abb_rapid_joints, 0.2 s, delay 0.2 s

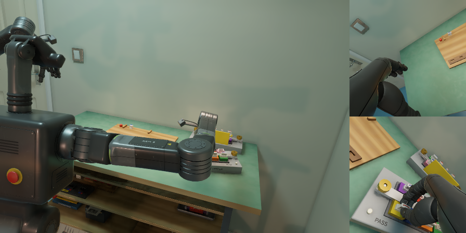R joints 76 102 -65 98 101 -52 -9, 429 -555 88, 4 1 -100, 100 9 4, 2, tips 14 38 124, 23 54 126, 6 55 125, -10 43 56, -22 42 51. L joints 132 36 -62 111 96 -115 75, 385 124 361, 0 0 -100, -100 0 0, 96, tips 15 12 123, 21 -106 124, 4 -106 125, -13 -107 122, -28 -104 102. Torso joints 176. Base. Camera -558 -544 598, 93 10 -34, 14 -99 9
T_ROB_R: MoveAbsJ [76.0,101.8,-65.1,98.3,101.2,-52.1,-9.4], vmax, fine, tool0;
T_ROB_R: g_MoveTo 1.8;
T_ROB_R: Set_thumb [14.3,37.9,124.2];
T_ROB_R: Set_index [23.2,53.9,125.5];
T_ROB_R: Set_middle [5.8,55.4,125.1];
T_ROB_R: Set_ring [-9.8,42.8,55.9];
T_ROB_R: Set_little [-21.8,41.9,50.9];
T_ROB_L: MoveAbsJ [132.1,35.7,-62.1,110.9,95.7,-114.9,75.5], vmax, fine, tool0;
T_ROB_L: g_MoveTo 96.0;
T_ROB_L: Set_thumb [15.1,12.0,123.1];
T_ROB_L: Set_index [21.1,-105.7,124.2];
T_ROB_L: Set_middle [4.0,-106.2,125.3];
T_ROB_L: Set_ring [-12.5,-106.9,121.5];
T_ROB_L: Set_little [-28.1,-104.4,102.2];
Set_torso [175.9];
Set_base [0.0,0.0,0.0];

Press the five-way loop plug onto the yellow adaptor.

T_ROB_R: MoveAbsJ [75.1,102.0,-66.9,98.5,101.2,-49.6,-10.0], vmax, fine, tool0;
T_ROB_R: g_MoveTo 0.0;
T_ROB_R: Set_thumb [18.4,60.7,115.2];
T_ROB_R: Set_index [21.2,40.9,120.2];
T_ROB_R: Set_middle [5.2,45.9,120.4];
T_ROB_R: Set_ring [-10.0,43.0,55.7];
T_ROB_R: Set_little [-21.4,41.9,50.9];
T_ROB_L: MoveAbsJ [132.3,35.4,-62.2,110.7,95.7,-115.0,75.5], vmax, fine, tool0;
Set_base [0.1,0.1,0.0];
